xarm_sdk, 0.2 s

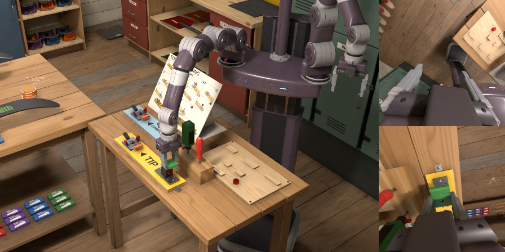R 528 -282 98, 0 1 -100, 85 -53 -1, 42. L 249 333 429, 0 0 -100, 0 -100 0, 94. Base. Camera 2002 431 1346, -77 -33 -55, -39 92 0
right.set_servo_cartesian([527.9, -282.0, 98.3, -179.6, -0.2, 58.3])
right.set_gripper_position(376)
left.set_servo_cartesian([248.9, 332.9, 428.8, -179.8, 0.2, 0.0])
left.set_gripper_position(850)
base.move(0.0, 0.0, 0.0)

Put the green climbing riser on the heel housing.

right.set_servo_cartesian([527.6, -283.1, 91.8, -180.0, -0.1, 59.2])
right.set_gripper_position(286)
left.set_servo_cartesian([248.7, 333.3, 428.7, -179.8, 0.2, 0.0])
base.move(0.1, 0.0, 0.0)
